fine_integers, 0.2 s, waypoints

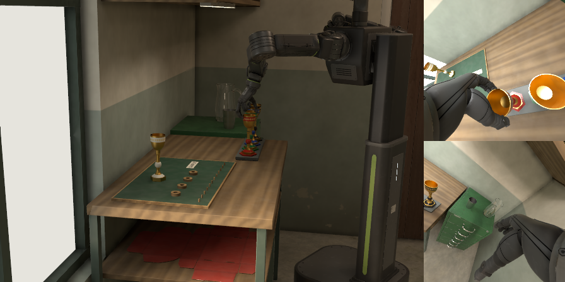R 442 -340 1184, 0 0 -100, 97 26 0, 81, tips 13 -10 103, 18 89 104, 3 90 105, -11 90 102, -24 88 86. L 393 297 961, -20 -28 -94, -56 -76 35, 57, tips 13 -6 105, 20 -76 106, 6 -76 106, -8 -34 55, -18 -33 50. Base. Camera -1011 2184 1394, 63 -74 -23, -76 -65 1
44172,-33972,118427,-19129,-24894,3,8060,1259,-1040,10328,1775,8902,10426,331,8963,10528,-1055,8991,10218,-2367,8784,8576,39252,29676,96128,26628,-8742,-1556,5737,1292,-594,10537,1980,-7589,10614,552,-7595,10557,-828,-3372,5451,-1807,-3278,4955,0,0,0

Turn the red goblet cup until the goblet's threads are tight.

44132,-33959,118453,-19132,-24900,5,8060,1252,-1034,10330,1776,8898,10428,330,8961,10529,-1056,8989,10218,-2367,8783,8577,39155,29748,94475,26651,-8704,-1508,5278,1292,-594,10437,1982,-6988,10586,552,-7095,10556,-905,-3374,5546,-1795,-3280,5084,-5,15,0
